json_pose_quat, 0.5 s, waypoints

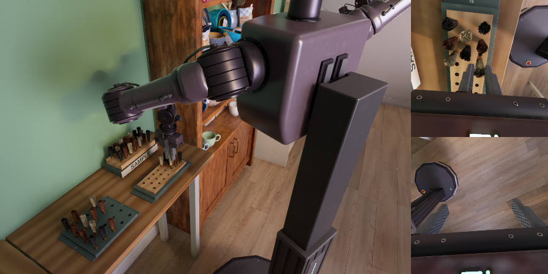R 192 -591 490, 0 0 -100, 0 -100 0, 110. L 465 150 109, 0 0 -100, -92 -39 0, 18. Base. Camera -357 598 839, 65 -51 -56, -61 -79 1
{"right": {"position": [0.192, -0.591, 0.490], "rotation": [0.001, -1.000, 0.000, 0.001], "gripper": 0.110}, "left": {"position": [0.465, 0.150, 0.109], "rotation": [0.001, -0.835, 0.551, 0.001], "gripper": 0.018}, "base": [0.000, 0.000, 0.000]}

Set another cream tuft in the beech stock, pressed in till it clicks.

{"right": {"position": [0.192, -0.590, 0.490]}, "left": {"position": [0.465, 0.149, 0.106], "rotation": [0.001, -0.835, 0.551, -0.001], "gripper": 0.000}}
